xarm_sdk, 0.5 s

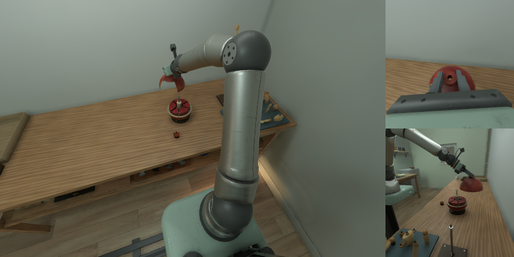R 760 -1 276, 79 14 -59, 18 -98 1, 32. Camera 3 126 736, 57 -20 -79, -33 -94 0
arm.set_servo_cartesian([759.6, -1.1, 276.3, 179.2, -53.6, 11.0])
arm.set_gripper_position(247)

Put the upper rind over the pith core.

arm.set_servo_cartesian([693.5, -10.0, 265.1, 180.1, -53.6, 30.5])
arm.set_gripper_position(0)
